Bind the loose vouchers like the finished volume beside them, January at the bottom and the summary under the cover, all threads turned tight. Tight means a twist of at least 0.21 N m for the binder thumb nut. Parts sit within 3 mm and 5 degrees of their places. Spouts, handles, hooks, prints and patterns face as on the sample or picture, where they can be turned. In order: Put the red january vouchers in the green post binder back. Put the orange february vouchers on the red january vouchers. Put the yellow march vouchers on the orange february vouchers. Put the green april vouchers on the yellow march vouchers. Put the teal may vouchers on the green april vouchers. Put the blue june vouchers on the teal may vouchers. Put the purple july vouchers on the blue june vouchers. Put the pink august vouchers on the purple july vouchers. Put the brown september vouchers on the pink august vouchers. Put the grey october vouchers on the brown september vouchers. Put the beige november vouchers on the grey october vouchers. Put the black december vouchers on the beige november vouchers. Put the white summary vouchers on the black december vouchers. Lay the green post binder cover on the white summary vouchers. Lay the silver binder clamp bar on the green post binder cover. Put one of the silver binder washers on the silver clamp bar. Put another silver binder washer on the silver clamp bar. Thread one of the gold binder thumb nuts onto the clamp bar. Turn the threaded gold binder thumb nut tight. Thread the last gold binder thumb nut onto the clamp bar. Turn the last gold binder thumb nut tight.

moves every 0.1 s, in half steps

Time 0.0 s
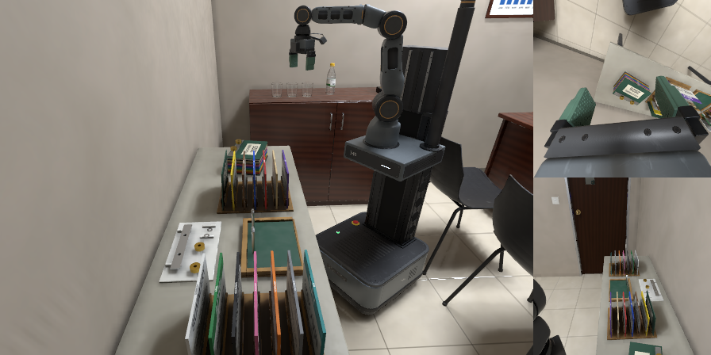C528 R536548596500600500557500418094e618506579

hold
R500496500
R500482500e500482500
R500466500e500464500
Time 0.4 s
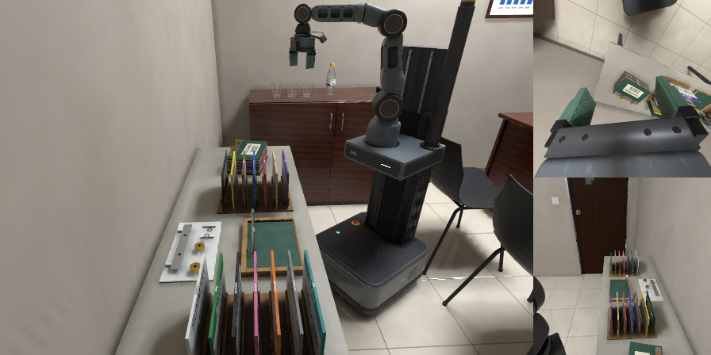C528 R536545596500600500557500418094e618505579

R500452500e500454500
R500446500e500456500
R500448500e500456500
R500454500e500456500
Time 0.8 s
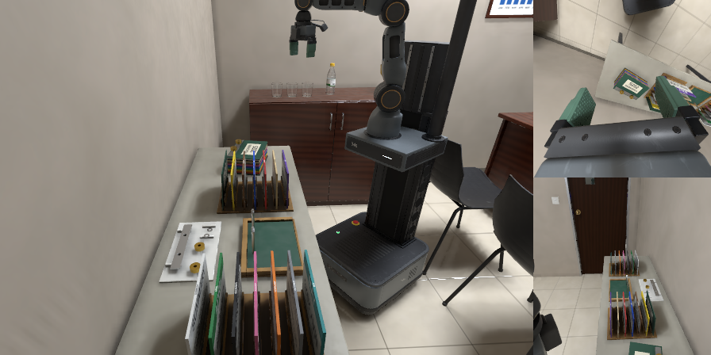C528 R536534596500600500557500418094e618496579

R500458500e500456500
R500458500e500456500
R500464500e500456500
R500476500e502462499
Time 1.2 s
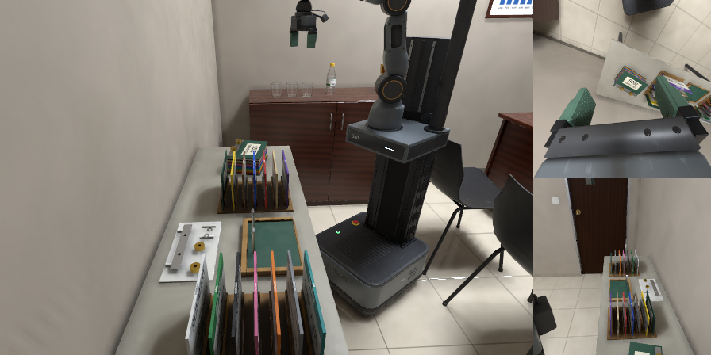C528 R536526596500600500557500418094e618486579

hold
hold
hold
hold
hold
